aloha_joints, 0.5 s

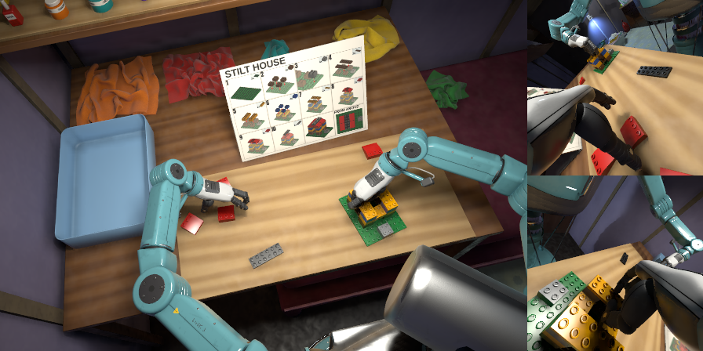R joints 87 34 -81 90 110 -66 -58, 488 -68 859, -1 5 -100, -27 96 5, 8, tips 19 31 105, 18 63 107, 6 45 63. L joints 84 46 -72 60 114 -84 -85, 566 306 847, 0 0 -100, 8 100 0, 96, tips 15 12 123, 24 -106 124, 6 -107 125. Torso joints 219. Base. Camera 114 217 1851, 46 -4 -89, -20 -98 -7
[1.473, 0.808, -1.259, 1.050, 1.987, -1.470, -1.481, 1.00, 0.015, 0.012, 0.123, 0.024, -0.106, 0.124, 0.006, -0.107, 0.125, 1.516, 0.597, -1.413, 1.574, 1.928, -1.156, -1.014, 0.08, 0.019, 0.031, 0.105, 0.018, 0.063, 0.107, 0.006, 0.045, 0.063, 0.219, 0.000, 0.000, 0.000]

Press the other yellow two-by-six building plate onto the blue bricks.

[1.476, 0.810, -1.258, 1.054, 1.987, -1.471, -1.478, 1.00, 0.015, 0.012, 0.123, 0.024, -0.106, 0.125, 0.006, -0.107, 0.125, 1.513, 0.598, -1.406, 1.579, 1.922, -1.159, -1.010, 0.00, 0.019, 0.035, 0.104, 0.020, 0.054, 0.105, 0.006, 0.045, 0.063, 0.218, 0.000, 0.000, 0.000]
